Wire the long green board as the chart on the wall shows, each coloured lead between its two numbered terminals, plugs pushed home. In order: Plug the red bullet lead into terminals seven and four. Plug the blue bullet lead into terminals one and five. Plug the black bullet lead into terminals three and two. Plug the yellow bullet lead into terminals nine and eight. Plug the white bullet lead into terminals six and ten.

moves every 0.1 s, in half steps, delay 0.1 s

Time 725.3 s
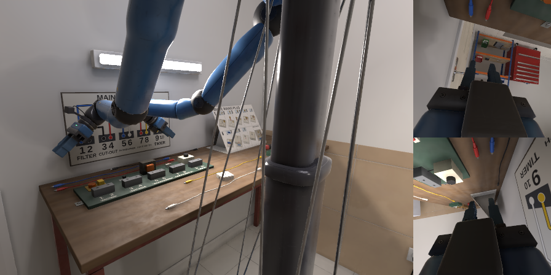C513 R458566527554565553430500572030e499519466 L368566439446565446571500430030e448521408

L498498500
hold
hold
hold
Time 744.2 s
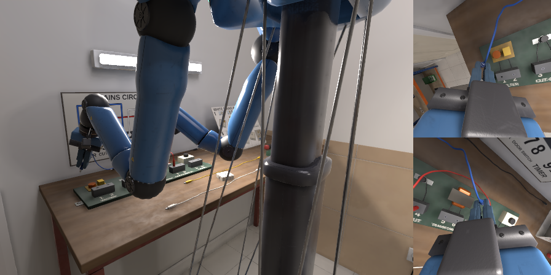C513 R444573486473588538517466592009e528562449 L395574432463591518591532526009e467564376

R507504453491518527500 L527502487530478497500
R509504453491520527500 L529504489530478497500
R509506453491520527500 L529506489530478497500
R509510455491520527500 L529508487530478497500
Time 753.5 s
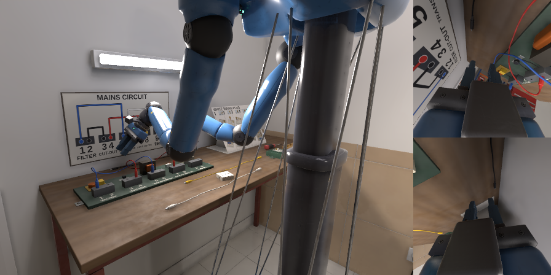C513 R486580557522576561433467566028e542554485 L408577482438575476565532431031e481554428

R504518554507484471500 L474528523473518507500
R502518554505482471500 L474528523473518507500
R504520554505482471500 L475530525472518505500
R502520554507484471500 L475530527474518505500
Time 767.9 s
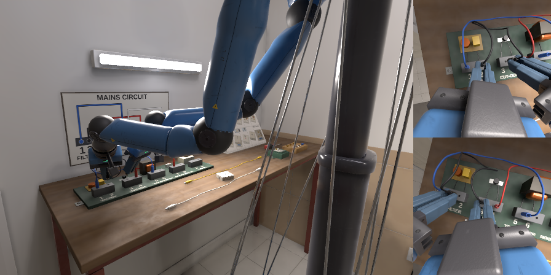C513 R430584444447583520536500593009e537520449 L416584431476583551590499544009e507533378

R500498500
hold
hold
hold
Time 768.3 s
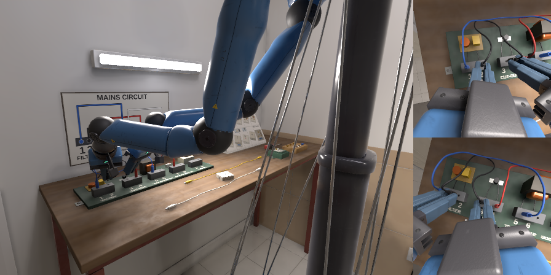C513 R430584444447583520536500593009e537520449 L416584431476583551590500544009e507533378

L502498500
R502498500
hold
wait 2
R500504502 L500508500
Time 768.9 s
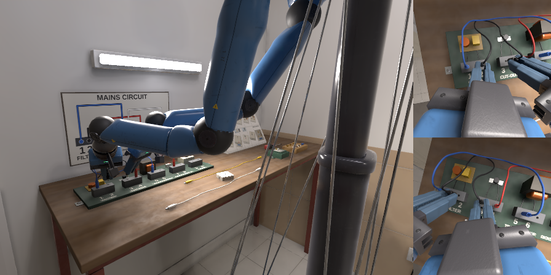C513 R430583444447583520536500593009e538520449 L416583431476583551590500544009e507533378

R500508502498500498500 L498514500
R500508500 L498514500
R500510500 L500512500
R500516500 L500514500
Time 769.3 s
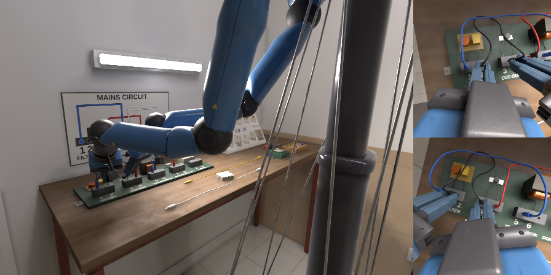C513 R430586444448583519536501593009e537519449 L416587431476583551590499544009e507533378

R500520500 L502520500
R502526500 L500526500
R502534500 L500534500
R502532502498500496500 L500532500
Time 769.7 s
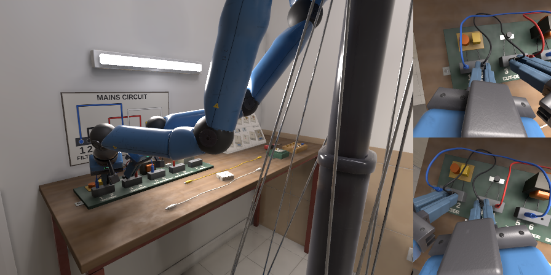C513 R430587444446582520536501593009e536519449 L416588431474582552590501544009e506533378

R500522502 L500520500
R500510502 L500508500
R500500502 L500498500
R500496502 L500496500
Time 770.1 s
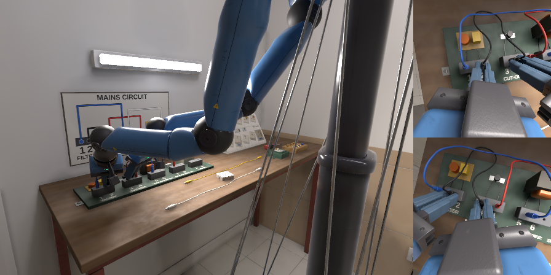C513 R430588444447583519536502593009e536519449 L416589431475582551590500544009e507533378

hold
hold
R500496500500500502519 L500496500500500502519
hold
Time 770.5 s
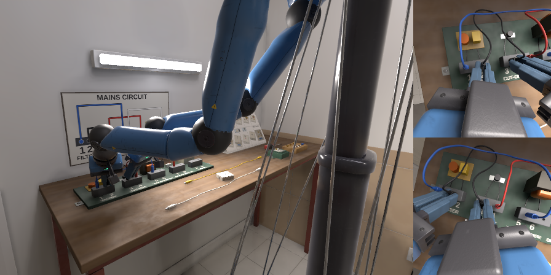C513 R430588444448583518536502593009e536519449 L416589431476583551590500544009e506533378

hold
hold
R506500499 L504498496
R522490496502500498500 L510488483
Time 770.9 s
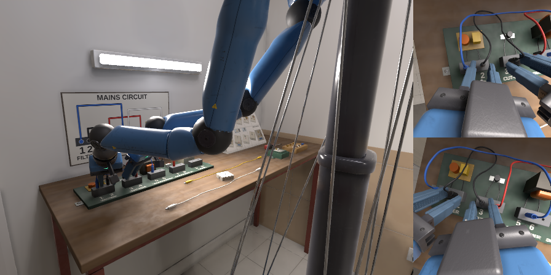C513 R430588444448583518536502593028e537519450 L416589430475582551590500544028e507533378

R542480495501498494500 L521480473496502500500
R566486517503494488500 L534486484488508501500
R583498543504488479500 L544498501478514502500
R591504556505484473500 L548502513474516505500
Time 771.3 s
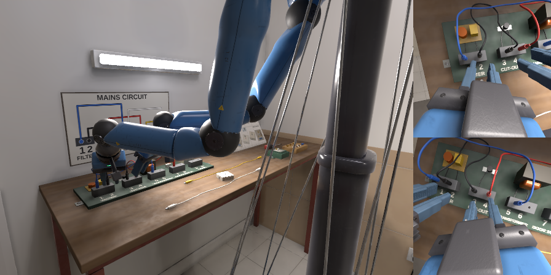C513 R441585446453586518532498595028e545524451 L421586427477585547592503540028e511534376

R589506562505484471500 L548506519472518505500
R590508564505484471500 L544506519472518505500
R591508562507482473500 L544506517472518505500
R591506560507482473500 L542502517472518505500
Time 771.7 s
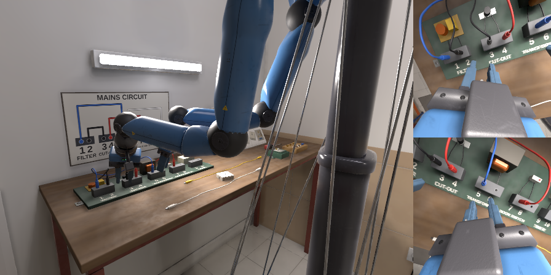C513 R461586460469594517518489598028e557530457 L432587431478593530596514525028e516534377

R591502560507484471500 L542500519472518505500
R591502562507484471500 L541500522474518505500
R592502564505484471500 L539500522474518505500
R592502564505484471500 L539500524472518505500
